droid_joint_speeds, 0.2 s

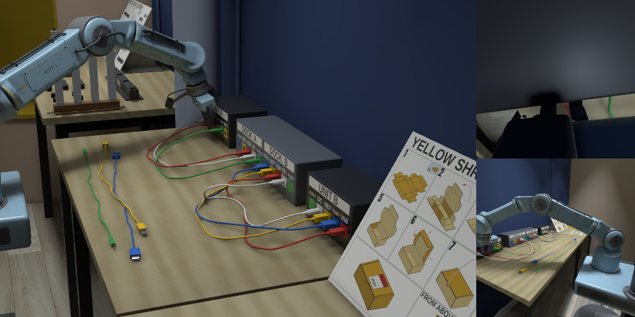R joints -29 60 -9 54 -16 60 9, 727 295 49, 28 0 -96, 0 -100 0, 15. Torso joints 407. Base. Camera 126 -1620 608, 32 89 -32, 94 -34 0

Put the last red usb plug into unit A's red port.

[0.00, 0.00, 0.00, 0.01, 0.01, -0.01, 0.01, 0.59, 0.000, 0.000, 0.000, 0.00]
